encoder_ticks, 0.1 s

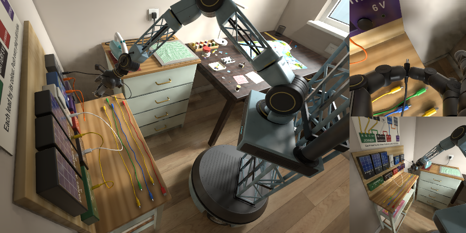R joints 17 57 32 90 -165 2 -135, 968 152 835, 62 36 -70, 40 -91 -11, 4, tips 0 -16 158, 30 94 176, 0 11 161, -30 94 177. Torso joints 447. Base. Camera 335 702 1519, 18 -64 -75, -92 -37 10
2245,2694,2415,3073,176,2067,517,4,0,-16,158,30,94,176,0,11,161,-30,94,177,447,0,0,2048

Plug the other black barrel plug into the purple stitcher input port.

2326,2745,2513,3029,166,1958,396,0,0,-3,150,30,94,176,0,-10,146,-30,95,176,447,0,0,2048
